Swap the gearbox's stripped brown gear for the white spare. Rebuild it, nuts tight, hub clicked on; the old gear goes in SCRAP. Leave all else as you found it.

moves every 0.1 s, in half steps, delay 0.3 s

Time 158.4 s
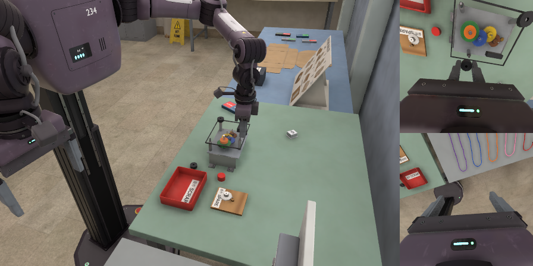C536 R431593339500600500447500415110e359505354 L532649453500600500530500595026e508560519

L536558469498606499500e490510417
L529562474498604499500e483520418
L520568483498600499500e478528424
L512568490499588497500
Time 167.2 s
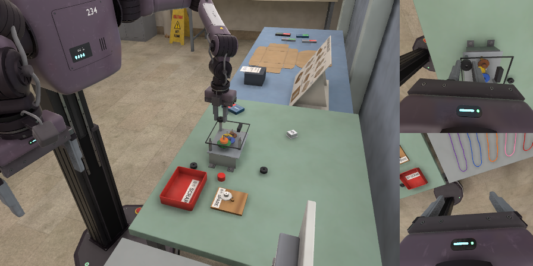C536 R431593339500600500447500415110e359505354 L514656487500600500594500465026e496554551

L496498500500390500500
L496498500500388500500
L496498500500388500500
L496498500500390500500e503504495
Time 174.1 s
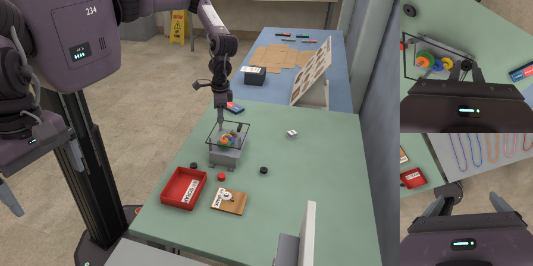C536 R431593339500600500447500415110e359505354 L513655487500600500500500600026e495556552

L498500504500510500500
L498500504500550500500
L496498503500592500500
L497498501500612500500e506494492
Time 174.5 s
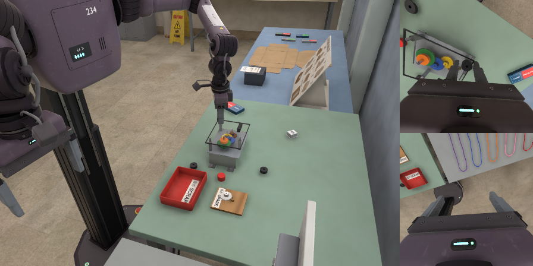C536 R431593339500600500447500415110e359505354 L513655487500600500498500600034e495556552

L499498502500616500500
L500498500500616500500
L498498499500618500500
L497500501501618498500e506492492
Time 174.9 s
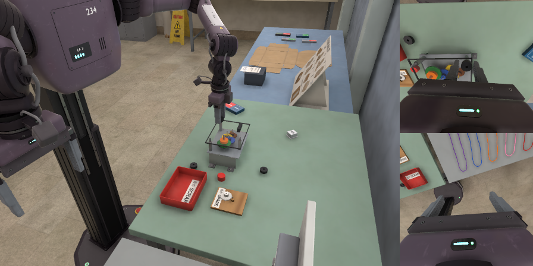C536 R431593339500600500447500415110e359505354 L513655487500600500553500585034e495555552

L499500502501616498500
L499498502500616500500
L497498501500618500500
L497500501500618500500e505492494
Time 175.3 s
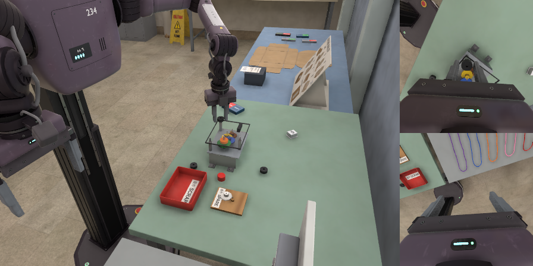C536 R431593339500600500447500415110e359505354 L513655487500600500599500512034e496554551

L497500501500616500500
L499498502500616500500
L497498501500616500500
L497498501500618500500
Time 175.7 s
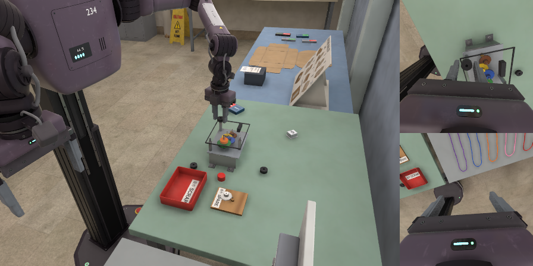C536 R431593339500600500447500415110e359505354 L513655487500600500572500431034e496553551

L497498501500618500500e505490494
L499500502500616500500
L500498500500616500500
L499498502500618500500
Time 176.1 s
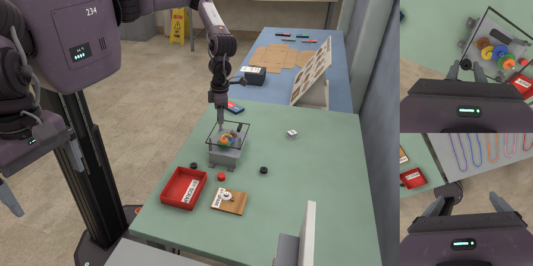C536 R431593339500600500447500415110e359505354 L513655487500600500492500400034e496552551

L499498502500618500500e506490492
L497500501500616500500
L498498499500616500500
L497498501500618500500
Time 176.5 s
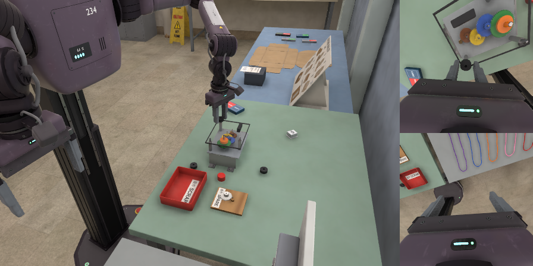C536 R431593339500600500447500415110e359505354 L513655487500600500418500443034e497551550

L499500502500608500466e502492492
L499500502500566500500
L499498502500524500500
hold
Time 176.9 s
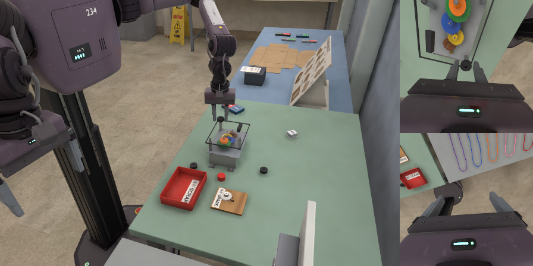C536 R431593339500600500447500415110e359505354 L513655487500600500404500528034e497549549

hold
hold
hold
hold
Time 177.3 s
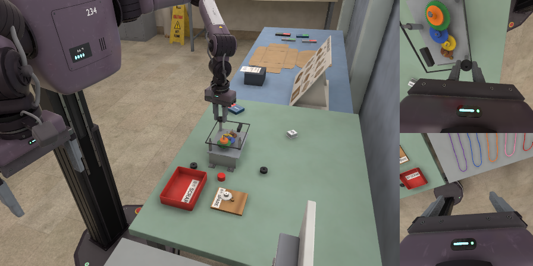C536 R431593339500600500447500415110e359505354 L513655487500600500416500555026e498548549

L497498501500450500500
L497498501500402500500
L497498501500386500500e504504497
L496498503500384500500
L496498503498382499500
L496498503498384499500
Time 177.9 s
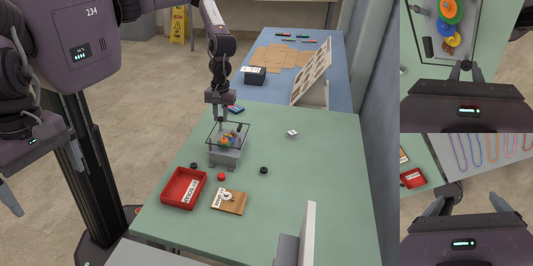C536 R431593339500600500447500415110e359505354 L514655487500600500402500521025e497549550

L495498502500384500500e503502499
L495498502500382500500
L495498502500382500500
L495498502500384500500
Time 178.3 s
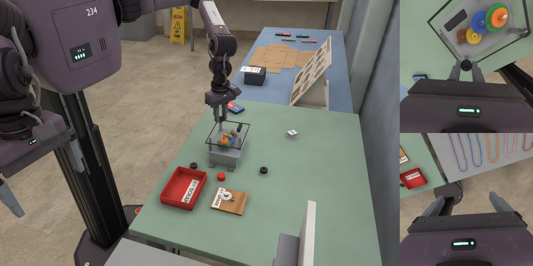C536 R431593339500600500447500415110e359505354 L514655487500600500421500438025e497551551

L496498500500384500500
L496498500500384500500e504500497
L494498499500382500500
L494498499500384500500
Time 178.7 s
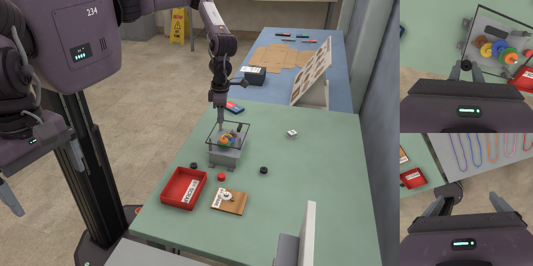C536 R431593339500600500447500415110e359505354 L514655487500600500498500400025e496552551

L494498499498384499500
L496498500498384499500
L496498500498384499500e501500498
L496498498500382500500
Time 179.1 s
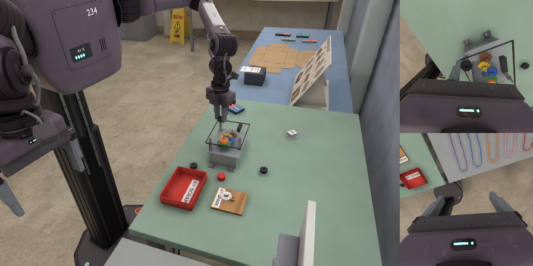C536 R431593339500600500447500415110e359505354 L514655487500600500576500435025e496553551

L496498498500382500500
L496498498498384499500
L496498498500384500500
L496498498500382500500
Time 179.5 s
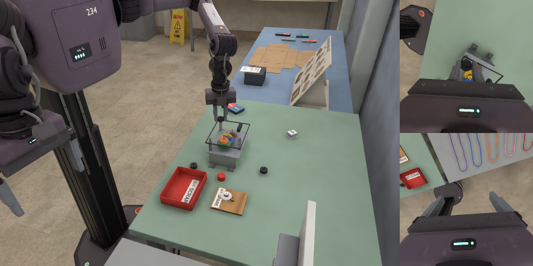C536 R431593339500600500447500415110e359505354 L514655487500600500600500507025e496554552

L498498499498382499500e502500496
L498498499500392500510
L498498499500432500509
hold
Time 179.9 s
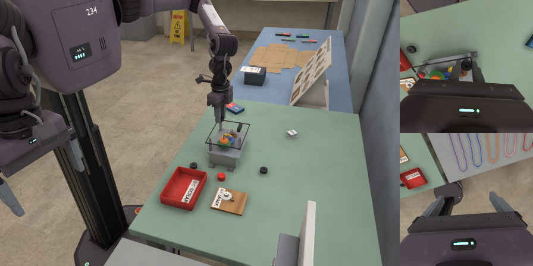C536 R431593339500600500447500415110e359505354 L513655487500600500548500587025e495556552

hold
L497500501501508498500
L499500502500550500500
L499498502500594500500
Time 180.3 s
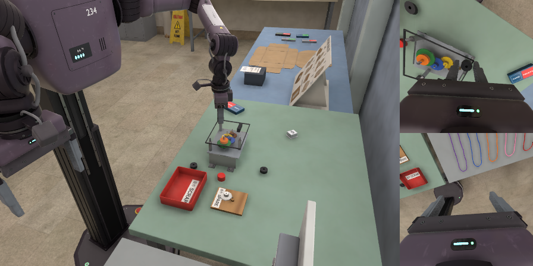C536 R431593339500600500447500415110e359505354 L513655487500600500498500600035e495556552

L499498502500612500500
L497500501500616500500
L497500501500616500500e505492494
L497498501500618500500
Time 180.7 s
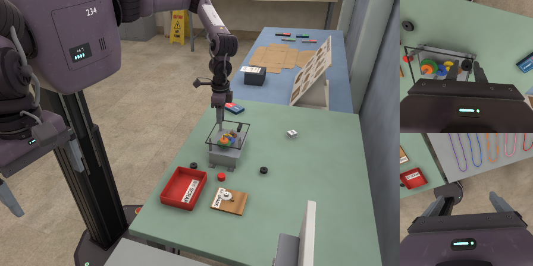C536 R431593339500600500447500415110e359505354 L513655487500600500534500594034e495556552

L497498501500618500500
L497500501500616500500
L499498502498616499500e504490497
L499498502498616499500
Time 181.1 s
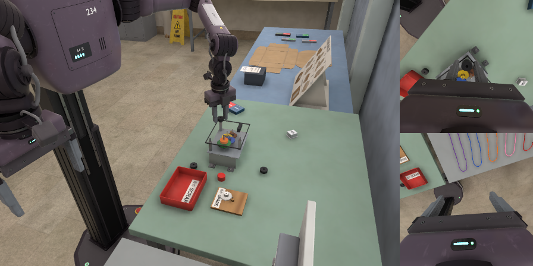C536 R431593339500600500447500415110e359505354 L513655487500600500594500533034e496554552

L499498502501616498500
L497500501501618498500
L497500501500618500500
L499498502500616500500e504494491
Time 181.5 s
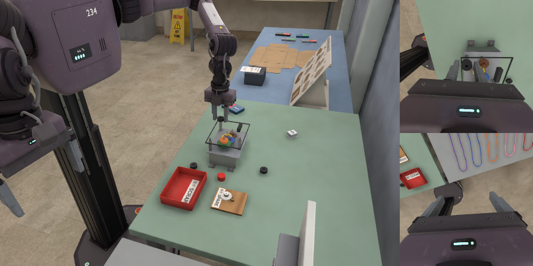C536 R431593339500600500447500415110e359506354 L513655487500600500586500449034e496553552

L499498502500616500500
L498498499500618500500
L497500501500616500500e506492492
L499498502500616500500
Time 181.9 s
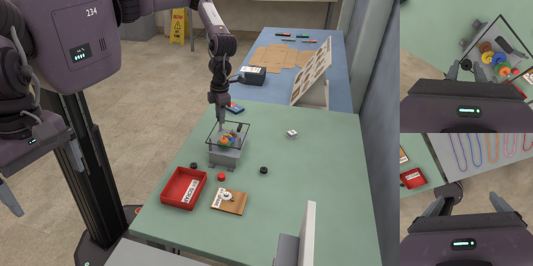C536 R431593339500600500447500415110e359505354 L513655487500600500525500403034e496552551

L499498502500616500500
L497498501500618500500
L497498501498616499500e504490493
L499498502498616499500
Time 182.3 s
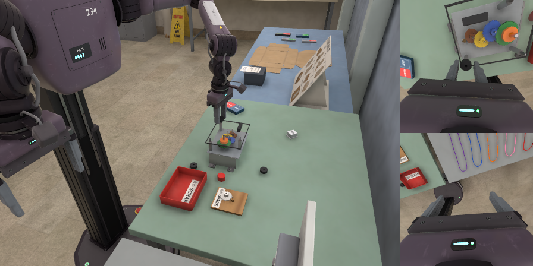C536 R431593339500600500447500415110e359505354 L513655487500600500433500426034e497551550

L499500502500616500500
L497500501500608500466
L497498501500568500500
L497498501500524500500
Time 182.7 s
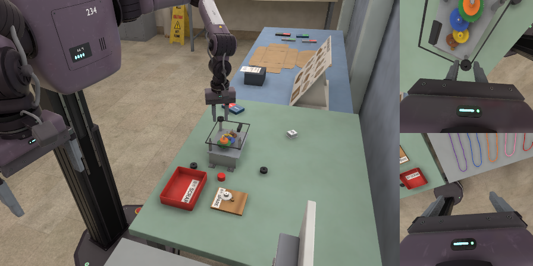C536 R431593339500600500447500415110e359505354 L513655487500600500400500506034e497549550

L499498502500504500500
hold
hold
hold
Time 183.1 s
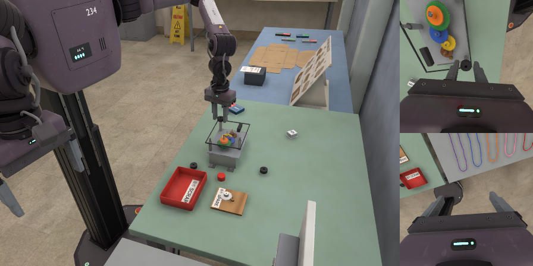C536 R431593339500600500447500415110e359505354 L513655487500600500416500555034e497549550

hold
L497500501500450500500
L497500501500402500500e504504497
L496500503500384500500
L496500503500384500500
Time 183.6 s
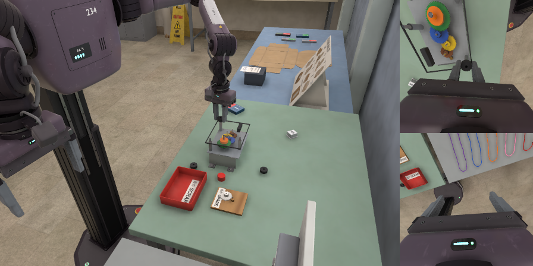C536 R431593339500600500447500415110e359505354 L513655487500600500416500555025e497549550

L496500503500384500500
L496500503500384500500e504502497
L495500502500382500500
L495500502500382500500
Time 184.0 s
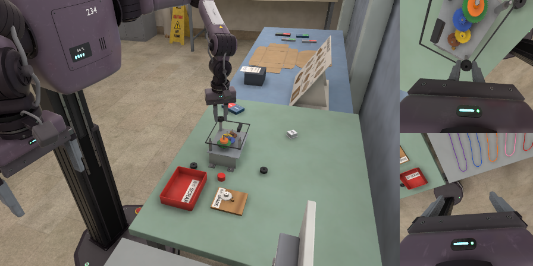C536 R431593339500600500447500415110e359505354 L514655487500600500402500478025e497550550

L495500502499382502500
L495500502499384502500
L493500501500384500500e503500499
L494500499500384500500
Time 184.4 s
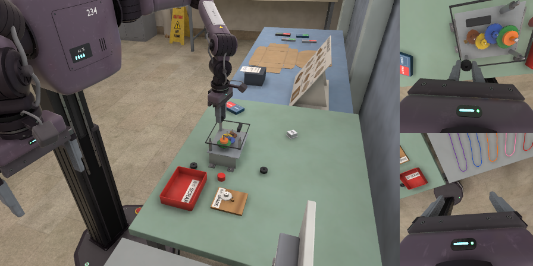C536 R431593339500600500447500415110e359505354 L514655487501600500456501410025e497551551

L494500499497382501500
L494500499498382499500
L494500499500384500500
L494500499498384499500e501502498
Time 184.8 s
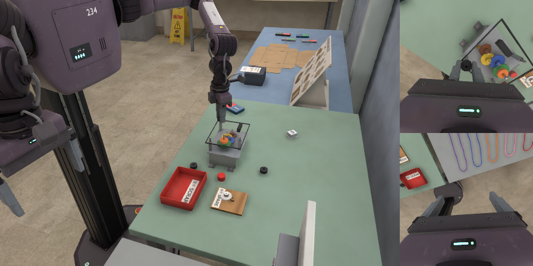C536 R431593339500600500447500415110e359505354 L514655487500600501541500409025e497552551

L495500497498384499500
L496500498500382500500
L496500498498382499500
L496500498498384499500
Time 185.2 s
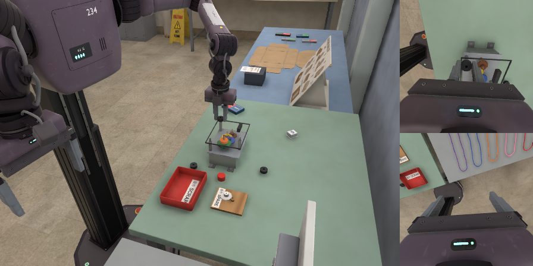C536 R431593339500600500447500415110e359505354 L514655487500600500597500474025e496554552

L496500498500384500500e504500497
L496500498500382500500
L498500499500382500500
L498500499500390500510
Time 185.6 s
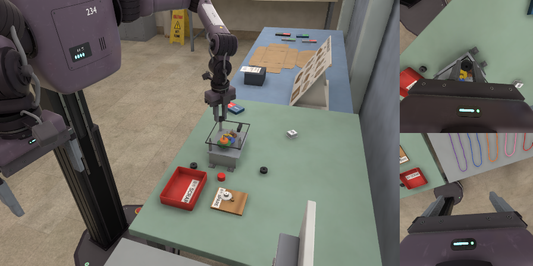C536 R431593339500600500447500415110e359505354 L513655487500600500581500558025e495555552

L498500499500432500509
hold
L498500499500496500500
L499498502500508500500
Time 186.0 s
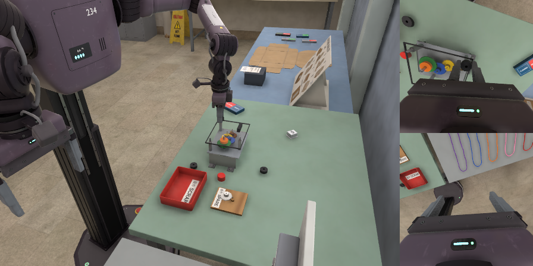C536 R431593339500600500447500415110e359505354 L513655487500600500508500600025e495556552

L499498502500550500500
L497498501498594499500e504490497
L497498501498612499500
L499498502501616498500
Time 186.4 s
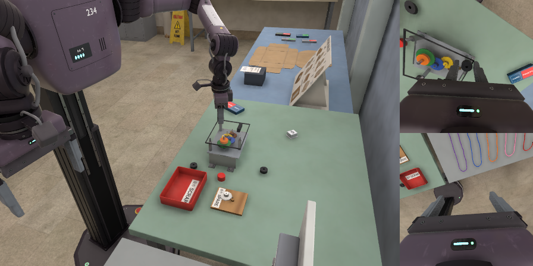C536 R431593339500600500447500415110e359505354 L513655487500600500500500600034e495556552

L497500501501616498500
L497500501500618500500
L499498502500616500500
L499498502500616500500e505490494
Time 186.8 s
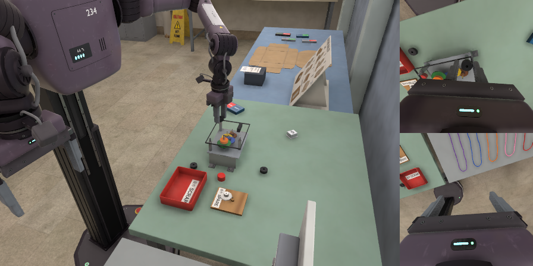C536 R431593339500600500447500415110e359505354 L513655487500600500570500571034e495555552

L497498501500616500500
L500498500501618498500
L497500501501616498500
L497498501500616500500
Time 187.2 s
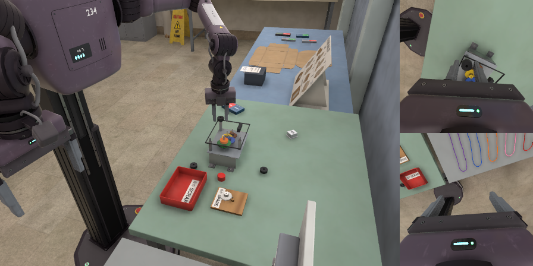C536 R431593339500600500447500415110e359505354 L513655487500600500600500491034e496554552

L499498502500618500500e505490494
L499500502500618500500
L498498499500616500500
L497498501500616500500
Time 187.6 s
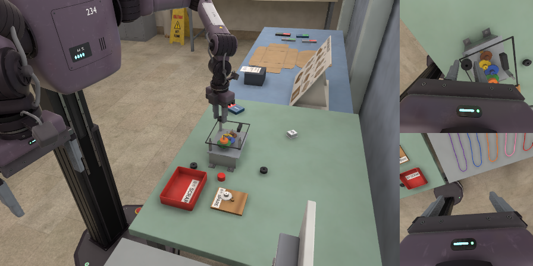C536 R431593339500600500447500415110e359505354 L513655487500600500556500417034e496553551

L497498501500616500500
L499500502500616500500e505492494
L499500502500616500500
L499498502500618500500
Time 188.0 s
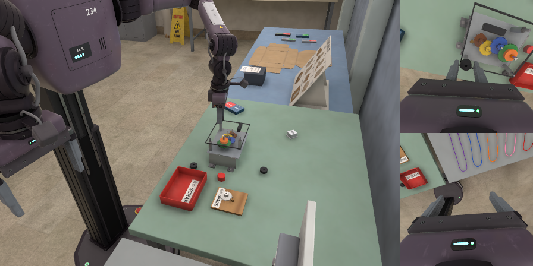C536 R431593339500600500447500415110e359505354 L513655487500600500482500402034e497552551

L497498501500616500500e506490492
L497498501500616500500
L497500501500618500500
L497500501500610500466
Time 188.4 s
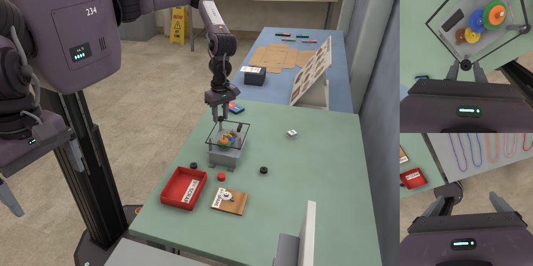C536 R431593339500600500447500415110e359505354 L513655487500600500408500461034e497551550

L499498502500568500500
hold
hold
hold
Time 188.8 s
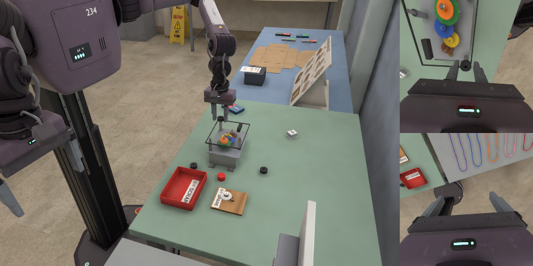C536 R431593339500600500447500415110e359505354 L513655487500600500411500545034e497549549

hold
hold
hold
L497500501500452500500e504500497
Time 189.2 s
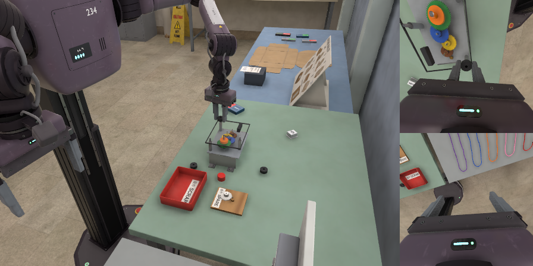C536 R431593339500600500447500415110e359505354 L513655487500600500416500554025e497549550

L497500501500402500500
L497500501500386500500
L496500503498384499500e500506500
L496500503498384499500
L496500503500384500500
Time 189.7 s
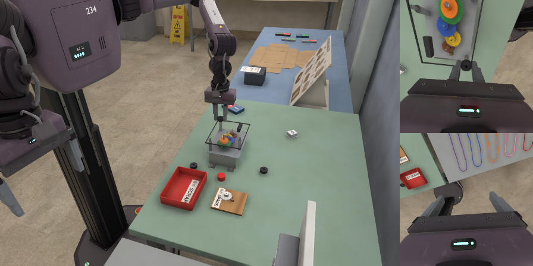C536 R431593339500600500447500415110e359505354 L514655487500600500402500520025e497549549

L495500502500382500500
L495500502500382500500e502506496
L495500502500384500500
L495500502500384500500
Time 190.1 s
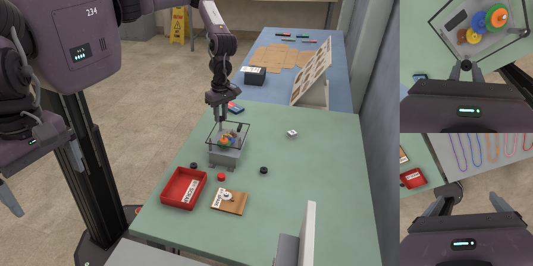C536 R431593339500600500447500415110e359505354 L514655487500600500422500438025e497551550

L495500502500384500500e502506496
L494500499500384500500
L494500499500384500500
L494500499500384500500
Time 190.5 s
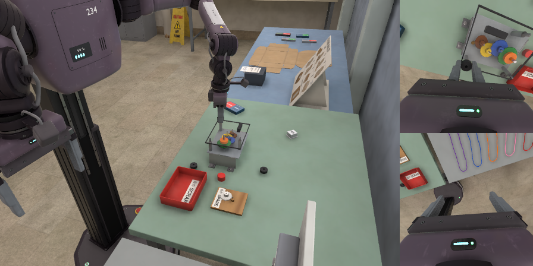C536 R431593339500600500447500415110e359505354 L514655487500600500499500400025e496552551

L494500499500384500500e504504493
L494500499500384500500
L496500498500384500500
L496500498500382500500
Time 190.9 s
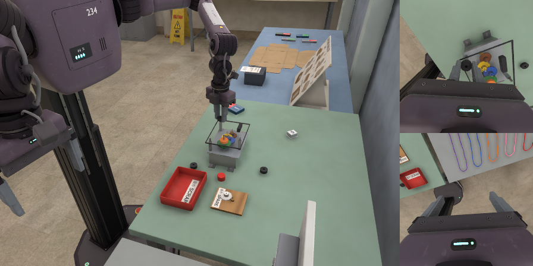C536 R431593339500600500447500415110e359505354 L514655487500600500576500435025e496554552

L496500498500384500500e504500496
L496500498500384500500
L496500498500384500500
L496498498498384499500
